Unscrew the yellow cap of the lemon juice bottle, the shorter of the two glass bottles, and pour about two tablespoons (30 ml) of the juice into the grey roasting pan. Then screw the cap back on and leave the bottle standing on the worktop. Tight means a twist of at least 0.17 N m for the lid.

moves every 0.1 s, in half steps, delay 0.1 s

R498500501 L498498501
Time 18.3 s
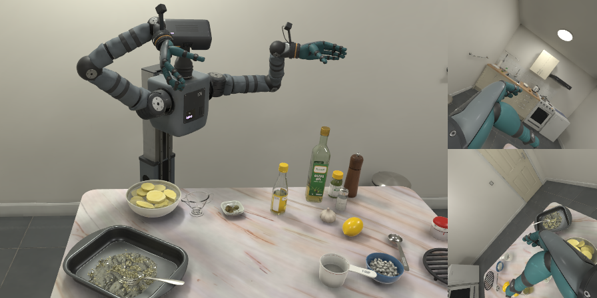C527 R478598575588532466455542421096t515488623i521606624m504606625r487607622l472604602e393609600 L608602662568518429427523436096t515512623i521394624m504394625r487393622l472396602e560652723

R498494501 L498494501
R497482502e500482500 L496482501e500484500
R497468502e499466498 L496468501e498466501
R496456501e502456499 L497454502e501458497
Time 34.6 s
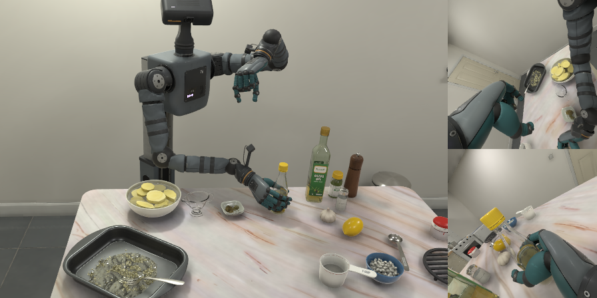C527 R564706575595531499499500400043t515517624i521574625m504576625r488576622l472581609e452689604 L523624591508594467580513558034t515487625i515420626m506456574r490460566l479461559e555613674

Rt500504500i500495500m500495500r500498500
Rt500504500i500495500m500495500r500501500
Rt500504500i500495500m500495500r500501500
Rt500504500i500495500m500495500
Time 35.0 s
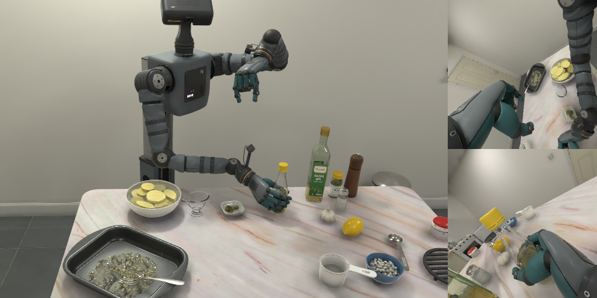C527 R564706575595531499499500400032t515521624i521568625m504569625r488573622l472581609e452689604 L523624591508594467580513558034t515487625i515420626m506456574r490460566l479461559e555613674

Rt500499500i500501500m500495500
Ri500501500m500495500
Rt500501500i500498500m500499500l500499500
Rt501515497i500490498m500498499r500498499
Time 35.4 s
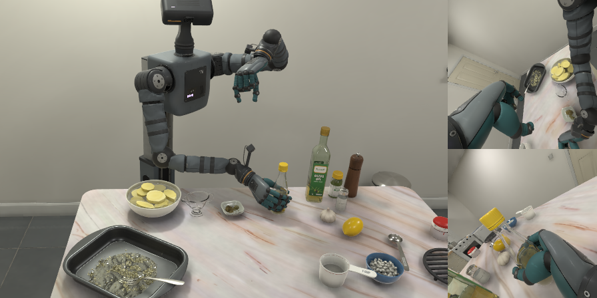C527 R564706575595531499499500400030t515521625i521568626m504564626r488574622l472581609e452689604 L523624591508594467580513558034t515487625i515420626m506456574r490460566l479461559e555613674

Rt502528492i500484496m500495497r500496499l500498500
Rt503535487i499481493m500491496r500495499l500497500
Rt503530489i499481493m500491496
Rt503527490m500491496r500495499l500497500
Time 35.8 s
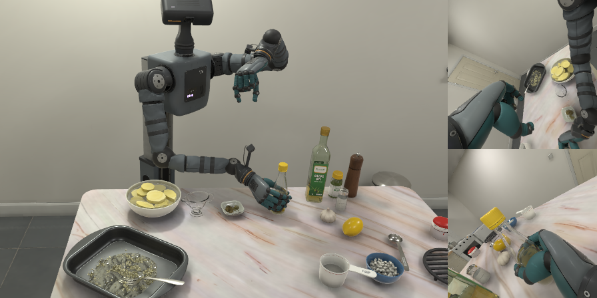C527 R564706575595531499499500400019t515530622i521564625m504563625r488572621l472580609e452689604 L523624591508594467580513558034t515487625i515420626m506456574r490460566l479461559e555613674

Rt503525491r500494499l500496500
hold
hold
hold
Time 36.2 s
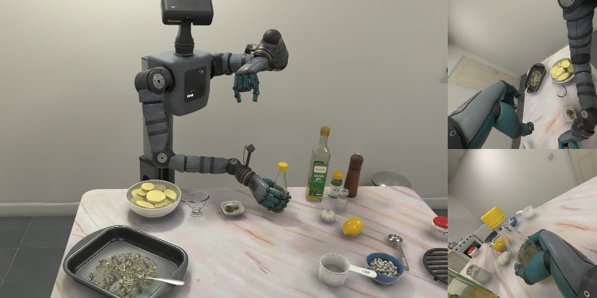C527 R564706575595531499499500400016t516530622i521563624m504561624r487570621l472578609e452689604 L523624591508594467580513558034t515487625i515420626m506456574r490460566l479461559e555613674

R494468502 L498506501t500498500i500503500
R490434499 L499512498t501488499i501512499m500500498r500500498l500500499
R490408499i499486496m500497499l501496500e498486468 L498516497t500497500i500503500m500501500r500500499l500499500
R486398500499500498500e501482461 L498518497i500499500m500500501r499500500l500500501
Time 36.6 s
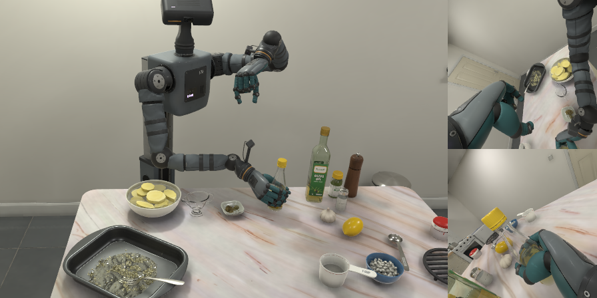C527 R563699575595531499499500400012t515532622i521560623m504557622r488567621l472578609e451688602 L524625591508594467580513558029t515484625i515424625m506456574r490460566l479461559e556613674

R471400500493498497500e487482463 L500526493t499504500r500500501l500500501
R453414498484496498500e470484465 L501536490
R435454495477494498500e438490472 L501544487
R422494494471492495500e414494483 L501544487t500501500
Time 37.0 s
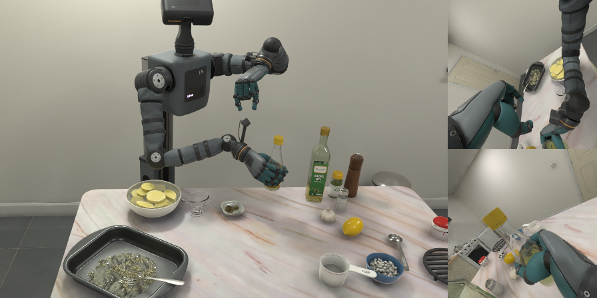C527 R557679574595530498500495400013t515531622i520561623m504557623r488567621l472577609e447685594 L524631589508594467580513558029t515483624i515423625m506456574r490460566l479461560e556617673

R425510495471492495500e412494494 L502540489
R435512495473494496500e425492499 L501534490
R448510498479494497500e442490500 L501526494
R461508499484496498500e458492502 L502522496
